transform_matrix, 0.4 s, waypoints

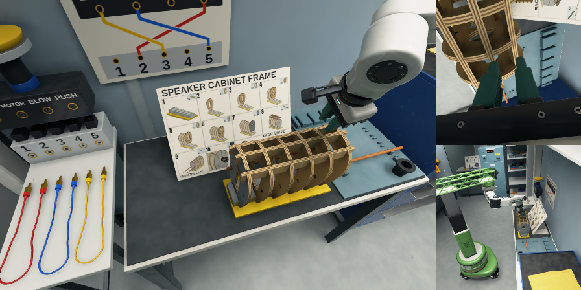R 580 -315 263, 18 -31 -93, 84 -45 31, 22. Base. Head -44 50. Camera 497 141 623, 46 -45 -77, -69 -72 0
matrix: 0.516 0.837 0.182 0.580 0.838 -0.449 -0.311 -0.315 -0.179 0.312 -0.933 0.263; gripper: 0.022
base: 0.000 0.000 0.000
head: -0.768 0.874

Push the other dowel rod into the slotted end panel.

matrix: 0.491 0.830 0.265 0.500 0.869 -0.445 -0.216 -0.441 -0.061 0.336 -0.940 0.262
